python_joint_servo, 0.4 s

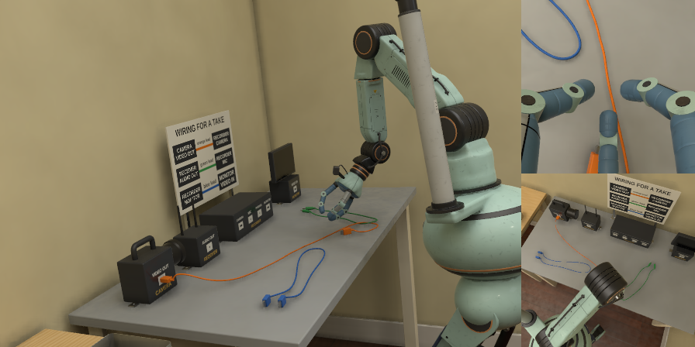R joints 8 34 138 104 48 -76, 364 125 87, 28 68 -68, 84 -51 -16, 27, tips 0 -22 147, 18 11 147, -18 11 147. Torso joints 280. Base. Camera -801 1381 587, 75 -64 -20, -66 -74 -12
arm.servo_j([0.138, 0.590, 2.401, 1.811, 0.841, -1.320])
arm.gripper.move(0.027)
arm.move_thumb(0.000, -0.022, 0.147)
arm.move_index(0.018, 0.011, 0.147)
arm.move_middle(-0.018, 0.011, 0.147)
torso.move(0.280)
base.move(0.000, 0.000, 0.000)

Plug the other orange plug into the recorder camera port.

arm.servo_j([0.359, 0.626, 2.379, 1.623, 0.839, -1.525])
arm.move_index(0.019, 0.011, 0.147)
arm.move_middle(-0.018, 0.012, 0.148)
